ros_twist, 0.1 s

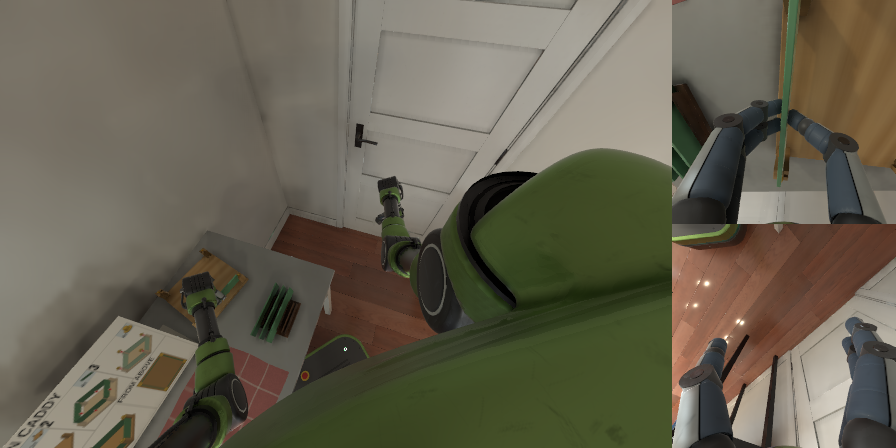R 444 -515 912, 0 0 -100, 100 0 0, 126, tips 0 -75 146, 12 74 147, -12 74 147. L 540 256 881, -8 -2 -100, 88 46 -8, 0, tips 0 10 145, 12 -7 146, -12 -7 146. Base. Camera 96 -35 1799, 47 -27 -84, -50 -87 0

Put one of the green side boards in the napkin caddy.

right_twist: {linear: {x: 0.000, y: 0.000, z: 0.000}, angular: {x: 0.00, y: 0.00, z: 0.00}}
right_gripper: {position: 0.126}
right_thumb: {thumb_x: 0.000, thumb_y: 0.000, thumb_z: 0.000}
right_index: {index_x: 0.000, index_y: 0.000, index_z: 0.000}
right_middle: {middle_x: 0.000, middle_y: 0.000, middle_z: 0.000}
left_twist: {linear: {x: -0.047, y: -0.027, z: -0.036}, angular: {x: 0.00, y: 0.00, z: 0.00}}
left_gripper: {position: 0.000}
left_thumb: {thumb_x: 0.000, thumb_y: 0.000, thumb_z: 0.000}
left_index: {index_x: 0.000, index_y: 0.000, index_z: 0.000}
left_middle: {middle_x: 0.000, middle_y: 0.000, middle_z: 0.000}
cmd_vel: {linear: {x: 0.000, y: 0.000}, angular: {z: 0.00}}
